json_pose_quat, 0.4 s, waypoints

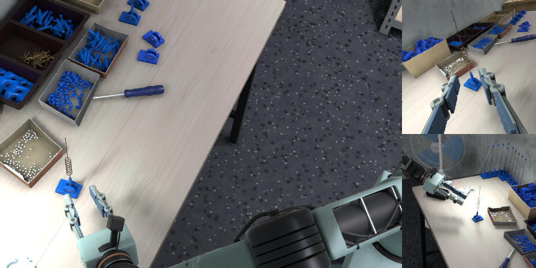R 605 187 107, 72 -60 -34, -64 -77 0, 40. Camera 225 703 1295, 17 -54 -83, -90 -43 10
{"arm": {"position": [0.605, 0.187, 0.107], "rotation": [0.196, 0.770, -0.278, 0.541], "gripper": 0.040}}

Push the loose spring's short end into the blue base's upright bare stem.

{"done": true}
